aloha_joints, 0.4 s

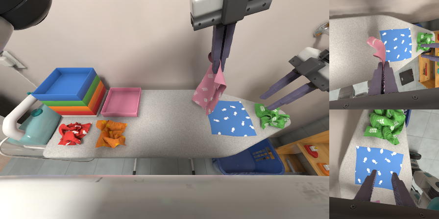R joints 122 79 -114 104 -72 91 -65, 400 -385 1029, 0 20 -98, -100 -1 -1, 40. L joints 114 -5 -84 67 -66 88 -104, 420 -151 1157, 0 -26 -97, 0 -97 26, 3. Torso joints 386. Base. Head 0 55. Camera 142 0 1344, 57 0 -82, 0 -100 0
[1.983, -0.090, -1.461, 1.171, -1.150, 1.531, -1.814, 0.03, 2.135, 1.379, -1.983, 1.816, -1.251, 1.595, -1.142, 0.31, 0.386, 0.000, 0.000, 0.000, 0.001, 0.959]

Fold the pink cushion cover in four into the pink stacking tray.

[1.983, -0.089, -1.461, 1.172, -1.149, 1.531, -1.815, 0.01, 2.135, 1.378, -1.984, 1.816, -1.251, 1.595, -1.141, 0.31, 0.386, 0.000, 0.000, 0.000, -0.001, 0.958]
